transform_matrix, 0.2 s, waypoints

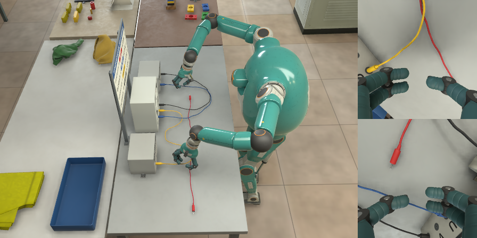R 488 -106 930, 26 -1 -97, 78 59 20, 24, tips 0 -21 129, 12 20 131, -12 20 131. L 422 473 934, 29 10 -95, -86 45 -22, 25, tips 0 22 129, 12 -20 131, -12 -20 131. Base. Camera 285 1484 2385, 10 -67 -74, -99 -10 -4
right matrix: -0.568 0.782 0.256 0.488 0.807 0.591 -0.014 -0.106 -0.162 0.198 -0.967 0.930; gripper: 0.024; thumb: 0.000 -0.021 0.129; index: 0.012 0.020 0.131; middle: -0.012 0.020 0.131
left matrix: -0.412 -0.864 0.291 0.422 -0.886 0.454 0.096 0.473 -0.215 -0.219 -0.952 0.934; gripper: 0.025; thumb: 0.000 0.022 0.129; index: 0.012 -0.020 0.131; middle: -0.012 -0.020 0.131
base: 0.000 0.000 0.000

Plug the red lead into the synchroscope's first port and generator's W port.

right matrix: -0.441 0.872 0.213 0.477 0.887 0.460 -0.049 -0.098 -0.141 0.167 -0.976 0.925; thumb: 0.000 -0.021 0.130; index: 0.012 0.019 0.131
left matrix: -0.285 -0.930 0.233 0.407 -0.939 0.320 0.129 0.522 -0.194 -0.182 -0.964 0.924; index: 0.012 -0.020 0.130
